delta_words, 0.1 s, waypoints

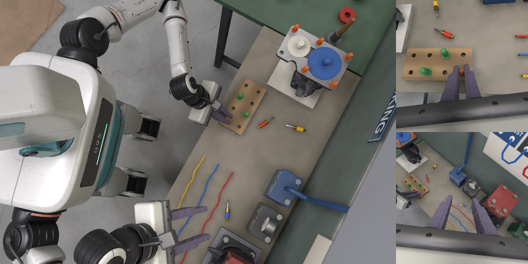R 5 727 -111, 60 80 6, 10 0 -99, 46. L 94 1097 174, 53 82 -21, -37 0 -93, 12. Base. Camera 1135, 0 99 12, 100 0 0

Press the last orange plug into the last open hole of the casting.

R down 1 away 1 ccw 1 L right 2 up 25 away 2 ccw 1 close 12 B500500500
